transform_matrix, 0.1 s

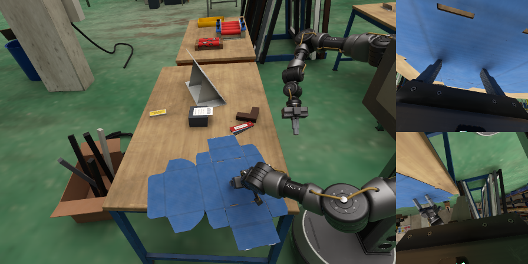R 363 -175 900, 0 78 -63, -100 0 0, 0. L 628 35 798, 12 -57 -81, 98 21 0, 90. Base. Camera 714 655 1633, 11 -75 -65, -99 -7 -9
right matrix: 0.000 -1.000 0.001 0.363 -0.631 0.001 0.776 -0.175 -0.776 0.000 -0.631 0.900; gripper: 0.000
left matrix: -0.171 0.977 0.123 0.628 0.796 0.211 -0.568 0.035 -0.581 0.000 -0.814 0.798; gripper: 0.090
base: 0.000 0.000 0.000

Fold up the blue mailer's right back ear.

right matrix: -0.002 -1.000 0.000 0.364 -0.631 0.001 0.776 -0.175 -0.776 0.001 -0.631 0.900
left matrix: -0.144 0.984 0.103 0.625 0.806 0.177 -0.564 0.053 -0.574 0.002 -0.819 0.789
base: 0.000 0.000 -0.001
